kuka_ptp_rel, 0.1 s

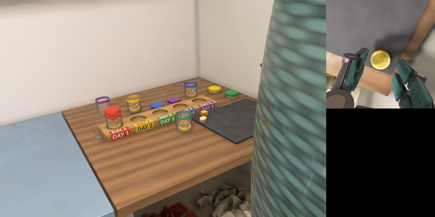R joints 147 19 -29 129 6 -13 -41, 477 -505 57, 0 0 -100, 0 -100 0, 56. Torso joints 659. Base. Camera 16 326 447, 74 -54 -40, -61 -79 -8

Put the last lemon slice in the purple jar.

PTP_REL {A1 -0.31, A2 0.31, A3 0.14, A4 0.01, A5 0.01, A6 0.42, A7 0.00}
GRIP(51.5)
